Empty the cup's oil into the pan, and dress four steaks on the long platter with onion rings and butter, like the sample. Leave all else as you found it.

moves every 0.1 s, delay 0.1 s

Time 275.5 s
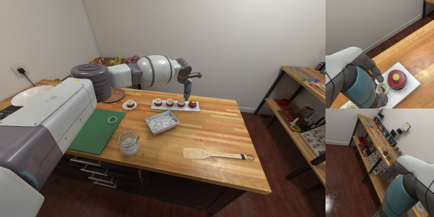C541 R659558286500600500584500554119t521486652i530630654m506630655e663551169 L544634429506598479471482406025t522466653i530417654m506425654e441560348 E512541

L518515508e525510498
L506515503e511509498
L499511502e501506499
L498503501501500499500e498501499
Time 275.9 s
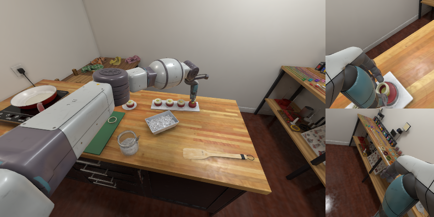C541 R659558286500600499584500554119t521486652i530630654m506630655e663551169 L554640432506597478469481407025t522466653i530417654m506425654e454564347 E512541

hold
hold
L501499501
hold
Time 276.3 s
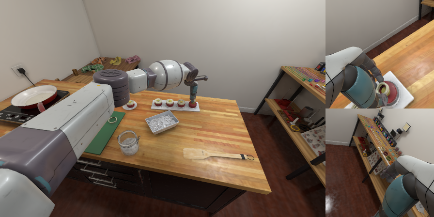C541 R659558286500600500584500554119t521486652i530630654m506630655e663551169 L554641432507598479469482407025t522466653i530417654m506425654e454565347 E512541

hold
L499501500
L498502499
L499503499
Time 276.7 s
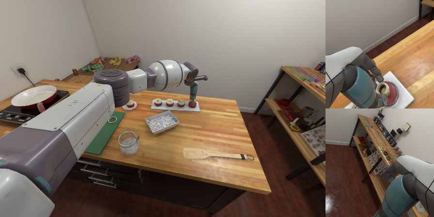C541 R659558286500600500584500554119t521486652i530630654m506630655e663551169 L554641432507598479469482407025t522466653i530417654m506425654e454565347 E512541

L500502499
L501502498
L501502497501500501500
L501502497504500501500
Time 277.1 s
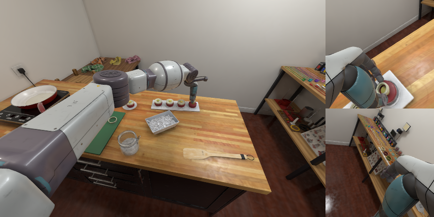C541 R659558286500600500584500554119t521486652i530630654m506630655e663551169 L554642432507598479469482407025t522466653i530417654m506425654e453565347 E512541

L501501496506500502500
L500501496507500502500
L501501496508500503500
L501503497509500503500
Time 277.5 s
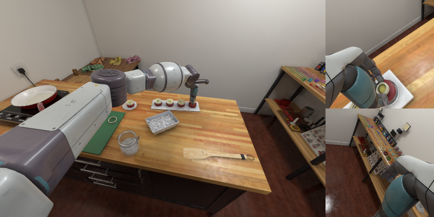C541 R659558286500600500584500554119t521486652i530630654m506630655e663551169 L554642431504599486469488406025t522466653i530417654m506425654e451565347 E512541

L502504497509500503500
L501505499507500502500
L500504500505500502500
L499503501
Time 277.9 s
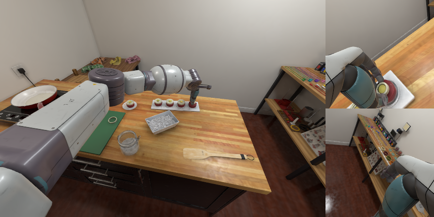C541 R659558286500600500584500554119t521486652i530630654m506630655e663551169 L554644430501600498470498405025t522466653i530417654m506425654e449564347 E512541

L500502501
hold
L500501500
hold
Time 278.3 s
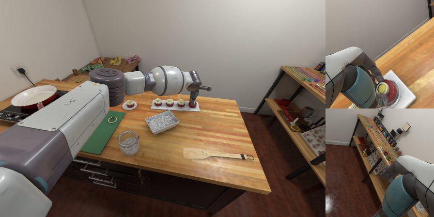C541 R659558286500600500584500554119t521486652i530630654m506630655e663551169 L554645431500600500470500405025t522466653i530417654m506425654e450564347 E512541

hold
Lt500498500i500501500m500501500
L500501500t501500500i500501500m500501500
Lt500501500i500499500m500499500
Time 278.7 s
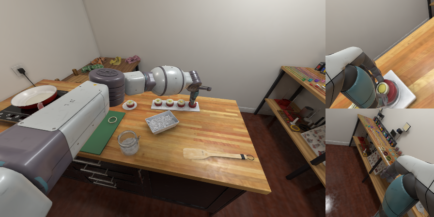C541 R659558286500600500584500554119t521486652i530630654m506630655e663551169 L554645431500600500470500405025t522466653i530417654m506425654e449564347 E512541

hold
Lt500501500i500498500m500498500
L500498500t500501500i500498500m500498500
L499488500t500505500i500495500m500495500
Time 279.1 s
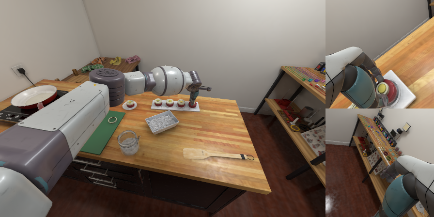C541 R659558286500600500584500554119t521486652i530630654m506630655e663551169 L554645431500600500470500405028t522468653i530416654m506423654e449564347 E512541

L495478499t500508500i500491500m500488500e491485502
L481473496500499500500m500487500e475481503
L464477492500498500500e459483501
L449488489500497500500e447489498
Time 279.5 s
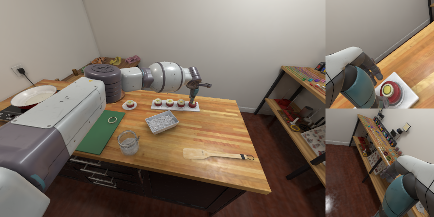C541 R659558286500600500584500554119t521486652i530630654m506630655e662551169 L549637429500600500471500404046t522475653i530407654m506411654e440558348 E512541

L443494489500497500500i500501501e443492495
L441500488499497500500e443495492
L441502487499497500500i500502500e444497489
L442499487499497500500e446495486
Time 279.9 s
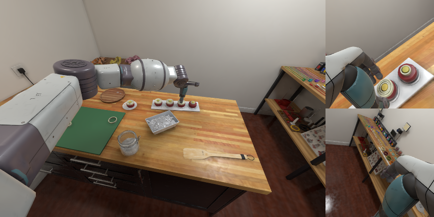C541 R659558286500600499584500554119t521486652i530630654m506630655e663551169 L530635425500600501474501403048t522476653i530407655m506409654e423556346 E512541

L442500487499496500500e448496484
L441502487499496500500e450497483
L441500487499497500500e450497480
L442499487499497501500e452496478
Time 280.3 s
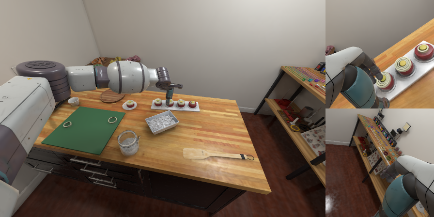C541 R659558286500600500584500554119t521486652i530630654m506630655e663551169 L507635420500600501479501402047t522476653i530409654m506409654e401555340 E512541

L442500487499497501500e454496476
L442501487499497500500e455497474
L442500488499497500500e455497472
L442500487499496500500e458497471
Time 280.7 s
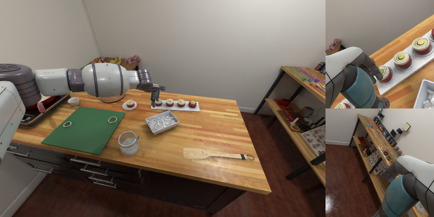C541 R659558286500600500584500554119t521486652i530630654m506630655e663551169 L483635414500600500483500401047t522476653i530409654m506409654e382553330 E512541

L442501487499496500500e460497469
L442499488500497500500e461496466
L442500487500497501500e463497465
L442501486500497501500e465498465
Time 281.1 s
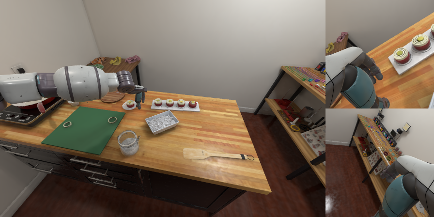C541 R659558286500600500584500554119t521486652i530630654m506630655e663551169 L460634409500600500488500401047t522476653i530409654m506409654e365552317 E512541

L442500487499496500500e467497464
L442500487499496500500e468497462
L442499488500497500500e471497462
L442501487500497500500e473497462
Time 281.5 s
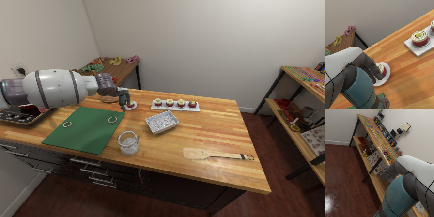C541 R659558286500600500584500554119t521486652i530630654m506630655e663551169 L436634404500600500493500400047t522476653i530409654m506409654e351551302 E512541

L442500487500497500500
L442500487499497500500
L442500487499496500500
L442500487500496500500
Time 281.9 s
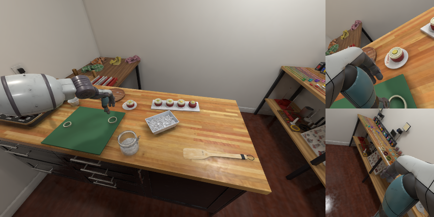C541 R659558286500600500584500554119t521486652i530630654m506630655e663551169 L413634398500600500497500400047t522476653i530409654m506409654e340550286 E512541

L442500486500497500500
L442500487500497500500
L442499487500496500500
L442500487500496500500
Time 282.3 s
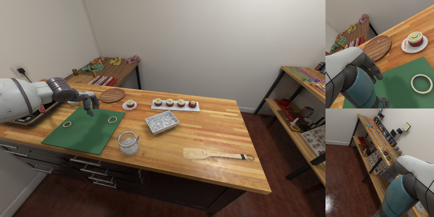C541 R659558286500600500584500554119t521486652i530630654m506630655e663551169 L389634393500600500502500400047t522476653i530409654m506409654e333550270 E512541

L442501487500497501500
L442500487500497500500
L442501487500497500500
L445506488500497500500
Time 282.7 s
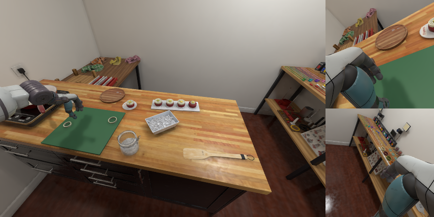C541 R659558286500600500584500554119t521486652i530630654m506630655e663551169 L366634388500600500506500400047t522476653i530409654m506409654e329549257 E512541

Re501500500 L452513489500497501500e497502484
L469519493
L486521497500499500500
L497516499
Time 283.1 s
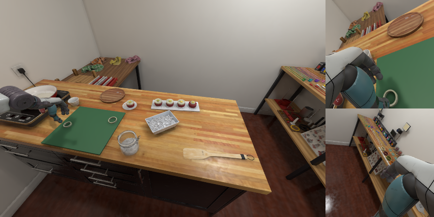C541 R659558286500600500584500554119t521486652i530630654m506630655e663551169 L347639384500600500510500401047t522476653i530409654m506409654e328549251 E512541

hold
hold
hold
hold
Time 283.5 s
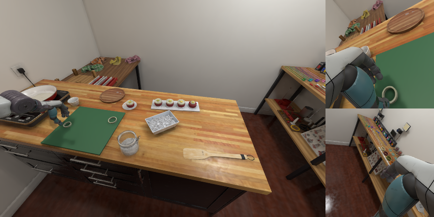C541 R659558286500600500584500554119t521486652i530630654m506630655e663551169 L346643383500600500510500401047t522476653i530409654m506409654e328549251 E512541

L501508499
L501516498
L501520497
L501518498
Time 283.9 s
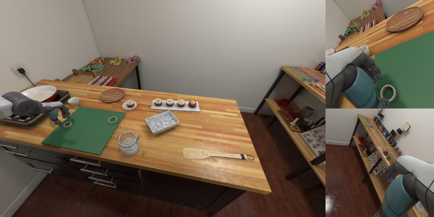C541 R659558286500600500584500554119t521486652i530630654m506630655e663551169 L346645383500600500510500401047t522476653i530409654m506409654e328549252 E512541

L501515499
L500510500
hold
hold
